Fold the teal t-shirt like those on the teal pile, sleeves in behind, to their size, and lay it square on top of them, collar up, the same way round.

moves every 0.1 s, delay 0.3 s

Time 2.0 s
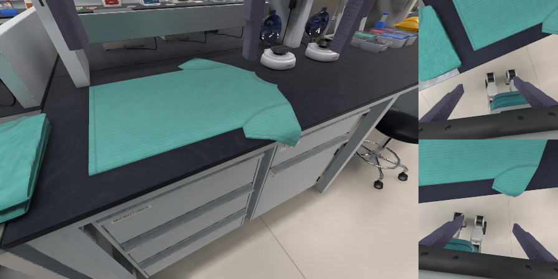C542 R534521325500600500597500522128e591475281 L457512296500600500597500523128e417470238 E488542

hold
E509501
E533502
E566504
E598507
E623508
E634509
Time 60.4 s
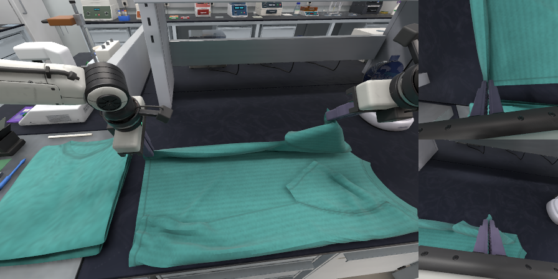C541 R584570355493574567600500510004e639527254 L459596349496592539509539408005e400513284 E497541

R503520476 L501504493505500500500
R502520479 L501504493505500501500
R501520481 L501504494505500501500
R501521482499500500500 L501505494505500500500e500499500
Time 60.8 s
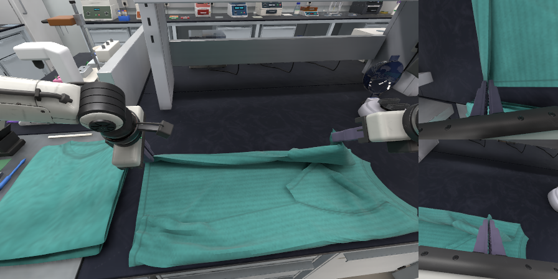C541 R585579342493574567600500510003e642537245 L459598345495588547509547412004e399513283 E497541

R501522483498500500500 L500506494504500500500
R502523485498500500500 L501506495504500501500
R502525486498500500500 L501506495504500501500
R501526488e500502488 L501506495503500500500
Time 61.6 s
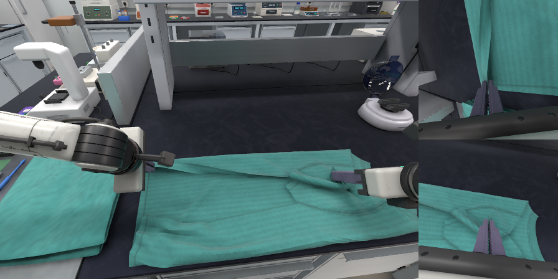C541 R586599329494576564600500510003e642545231 L460603340494582557508557418004e398515284 E497541

R500500500 L500500500
hold
hold
hold
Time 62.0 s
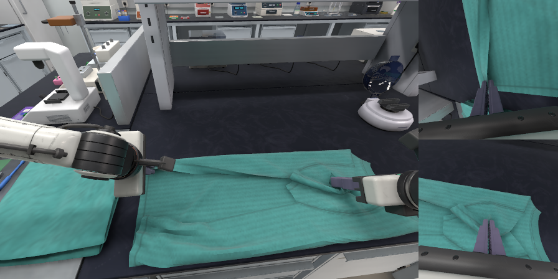C541 R586600329494577564600500510003e642544231 L460603340494582557508557418004e399516284 E497541

R500501500499500500500 L500500498499500500500
R500502499498500500500 L501500496497500500500
R500503498497500499500 L501501495496500499500
R500503498496500499500 L501501494496500499500
R500503499497500500500 L500501494496500500500
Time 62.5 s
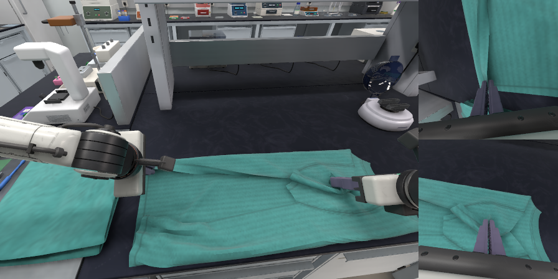C541 R586600329494578563600500510003e642544232 L460603339494583555508556417004e399515284 E497541

R501503499497500500500 L501501495497500500500
L501500497498500500500
hold
hold
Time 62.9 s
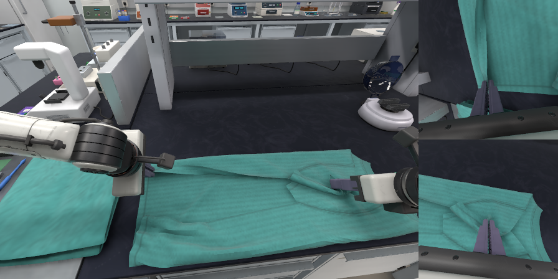C541 R586602328494581559600500510003e642543234 L461604337495586551509551414004e398515284 E497541

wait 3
R500500500500500500513 L500501500500500500518
hold
L500500500
hold
hold
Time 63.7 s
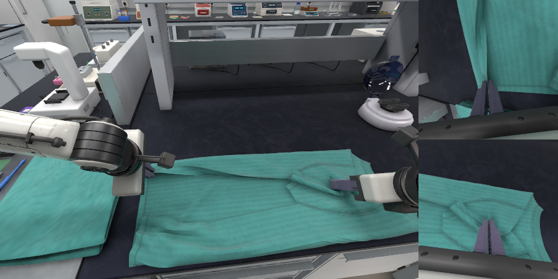C541 R586602328494581558599500510003e642543235 L461604337495587550509550414004e398515284 E497541

hold
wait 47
R500500497499500500500 L500500499497500500500
R500500493497500500500 L500500498492500499500
R501500491495500500500 L500500497489500499500
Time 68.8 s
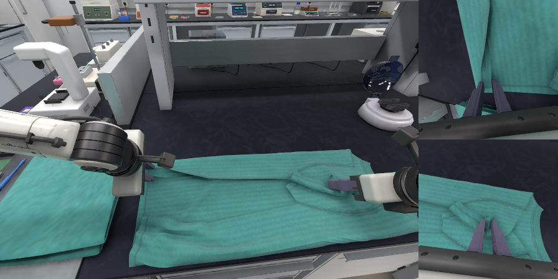C541 R586602328494581558600500510016e642543235 L461604337495587550509550414022e398515284 E497541

R501501490494500499500 L500500496487500499500
R501501488493500499500 L501499495487500499500
R501500487492500499500 L501499496489500499500
R501500486492500499500 L500500497494500499500
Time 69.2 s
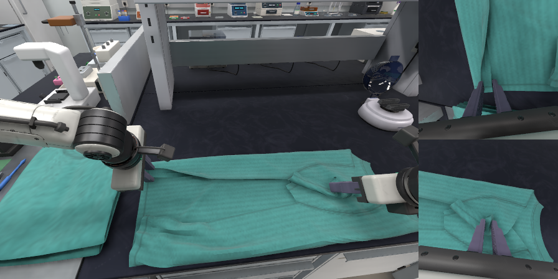C541 R587602325494584554600500510016e642543235 L461604336496592539509539408022e399514284 E497541

R501500486492500500500
R501501485491500500500 L500500500
R502501485491500499500 L500500500500500500500
R502501486492500499500
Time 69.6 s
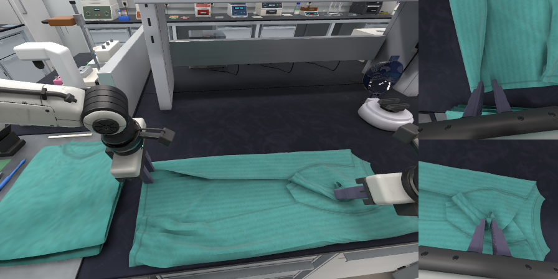C541 R587602319496590544599500510016e642542235 L461604334498596526510526404022e399514284 E497541

R501500486492500499500 L500500500
R501500487492500499500
R501500488493500499500
R501501489494500500500
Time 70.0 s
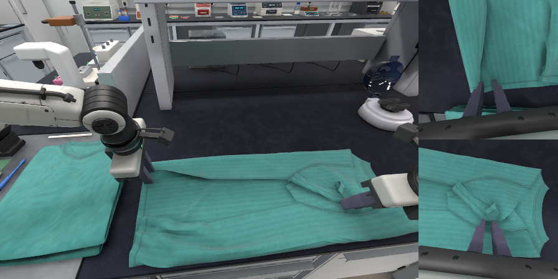C541 R588602312497595531599500510016e642541237 L461604334498596526510526404022e399514284 E497541

R501501491495500500500
R501500495
hold
R500500500499500500500
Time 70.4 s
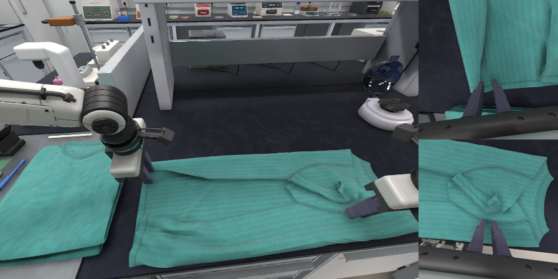C541 R588602307497597523599500510016e642541238 L461604334498596526510526404022e399514284 E497541

hold
hold
R499490505501500500500 L500500499497500500500e503497501
R499480511502500500500 L500501497494500500500
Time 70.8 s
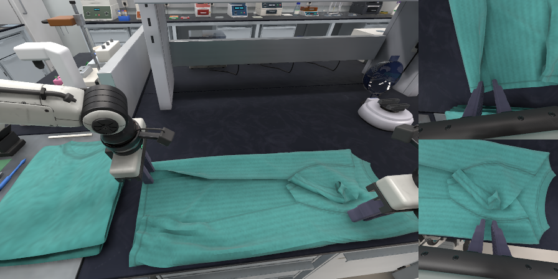C541 R589602307498598521599500510016e642540239 L461604334498596526510526404022e399514284 E497541

R499480516502500500500 L500501496494500500500
R498486519503500500500 L501501495495500499500
R498493523503500500500 L501501495495500499500
R499498527503500500500 L500501495495500500500
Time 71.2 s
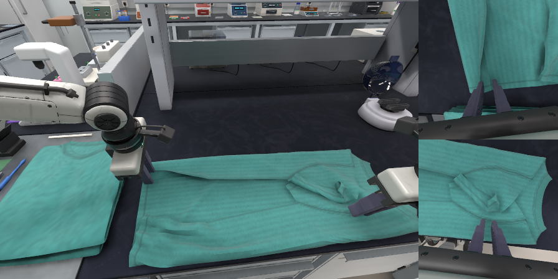C541 R588597310498597522599500510016e642538242 L461604333498598521510521403022e400514285 E497541

R499500531504500500500 L500500495496500500500
R500500533504500500500 L500500495497500500500
R500500529503500501500e495490516 L500500495498500500500
R500500523503500501500 L501500495498500500500
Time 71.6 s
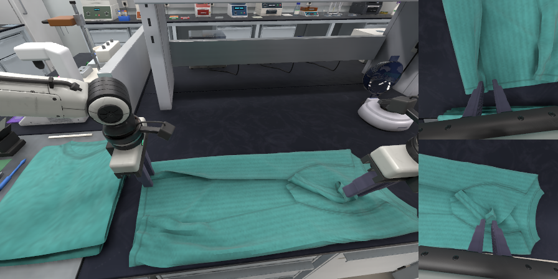C541 R587594323497596527599500510016e641535250 L461604331499599513510513401022e400515285 E497541

R500503515502500500500 L501500494498500500500
R500508509500500500500 L500500494498500500500
R501513507499500500500 L500500494498500499500
R501516506498500500500 L501500494498500499500
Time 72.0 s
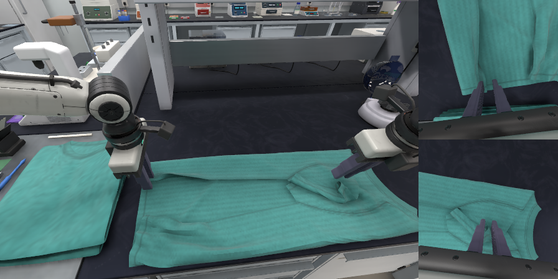C541 R587594332497595530599500510016e639531256 L461604329499599510510510401022e400515285 E497541

R501514504497500499500 L501500494497500500500
R500511501497500499500 L500500494
R500507496497500500500 L500499495498500500500
R500503491497500500500 L500496495497500500500
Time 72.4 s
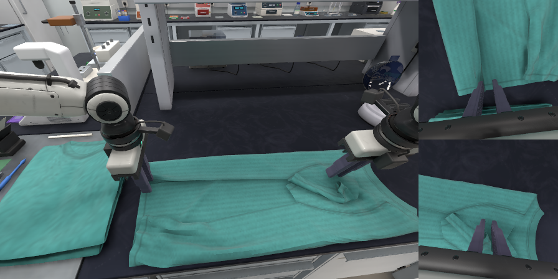C541 R588600335497596528599500510016e638531260 L462604326500600507510507401022e400515285 E497541

R501501484496500500500 L501493495497500500500
R501501480496500500500 L501492495497500500500
R501501478496500499500 L500491494
R501501479496500499500 L500491494499500500500
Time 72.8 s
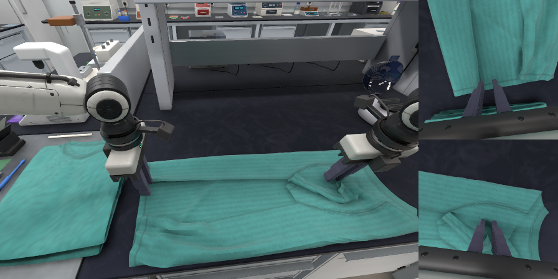C541 R587603333498597523599500510016e638531260 L462603324500600503510503401022e400515285 E497541

R501500481497500500500 L500492493499499500500e499492496
R501500482497500500500 L501493492499498500500
R501501483497500500500 L500494491500497500500
R501501484497500500500 L499494491500496500500
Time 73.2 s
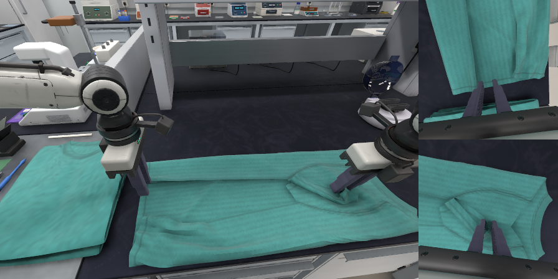C541 R588603324499598517599500510016e639533255 L462599321500600501510501401022e399513284 E497541

R501501484497501500500 L500494491500494500500
R501501485 L500494490500492500500
R501501486498500500500 L499494489500491500500
R501500486497499499500 L499494488499490500500
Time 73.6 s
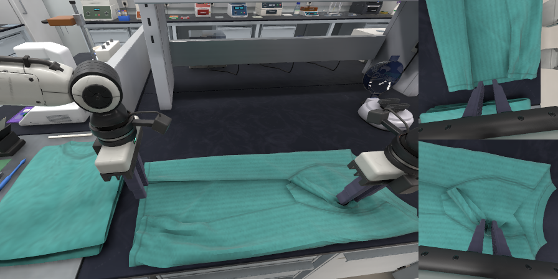C541 R589603315499599513600500510016e640535251 L462596317500600501517501401022e398511282 E497541

R501500487497500499500 L499494488499489500500
R500499488498500500500 L499495488500488500500
R499495489498500500500 L498495487500487500500
R498489490497500500500 L498495486500486500500
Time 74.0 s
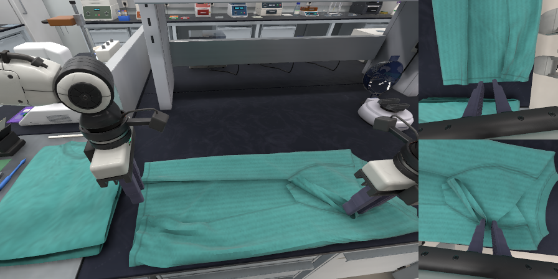C541 R589604310499599510599500510016e641536248 L462594312500600500530500405022e396509279 E497541

R496483491 L498496486500485500500e496492492
R495479492498500500500 L498496487500485500500
R497486495 L499497491499491500500
L499500497499497500500
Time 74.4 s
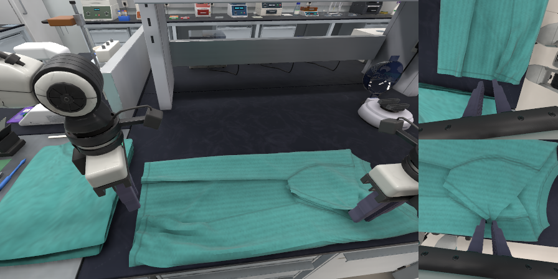C541 R589600305499600507600500510016e641536246 L461591306500600501549501413022e394506276 E497541

hold
L500500500
hold
hold
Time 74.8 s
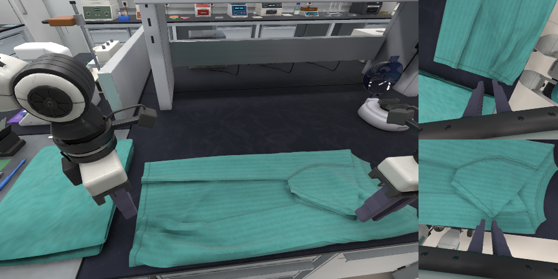C541 R588596303499600506600500510016e641536247 L461591303500600500559500419022e394506275 E497541

R484495508500500500526 L502500498501495500520
R467491515501500500500e490476536 L504500496501490500500
R461490517502500500500 L503501496501488500500
R462490517503500500500 L503501495501488499500
R461491516 L504500495501489499500
